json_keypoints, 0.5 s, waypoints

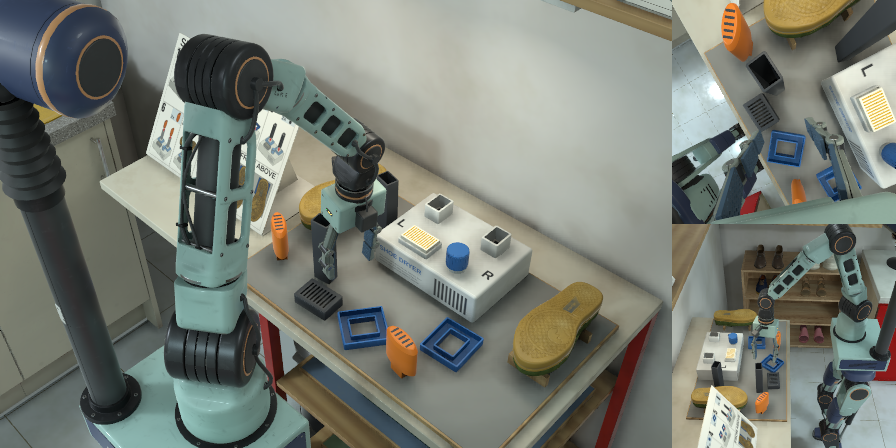R 410 121 134, 3 12 -99, 98 -21 1, 73. Base. Camera -342 -641 1187, 51 54 -67, 71 -71 -3
{"arm": {"points": [405.8, 107.3, 253.4, 364.0, 131.1, 133.9, 455.4, 111.7, 134.6]}, "base": [0.0, 0.0, 0.000]}

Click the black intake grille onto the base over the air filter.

{"arm": {"points": [370.9, 136.6, 206.8, 322.5, 151.5, 88.4, 415.6, 159.4, 88.2]}, "base": [0.1, 0.0, 0.000]}
